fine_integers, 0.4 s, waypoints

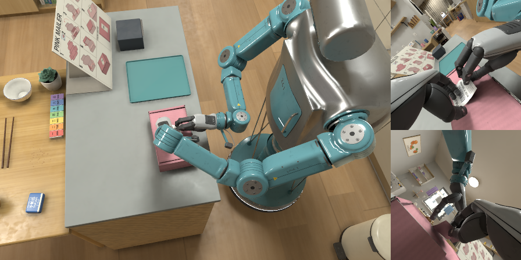R 514 0 922, 83 -17 -53, 54 3 84, 0, tips 16 43 124, 21 53 125, 5 53 125. L 564 25 913, -1 3 -100, -15 99 3, 27, tips 15 -26 124, 21 -68 125, 4 -68 125. Base. Camera 581 501 1907, -11 -44 -89, -98 17 4
51445,24,92211,16157,15163,7027,0,1572,4327,12376,2138,5323,12465,452,5276,12487,56355,2541,91255,2296,-31277,-440,2725,1525,-2570,12431,2095,-6801,12536,411,-6789,12521,0,0,0

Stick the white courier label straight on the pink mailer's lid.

51446,66,92240,16156,15170,7022,0,1546,5377,11969,1993,4517,12086,482,4757,12206,56261,2603,89593,2375,-31262,-371,2754,1537,-2544,12434,2092,-6790,12525,413,-6806,12528,-4,16,0
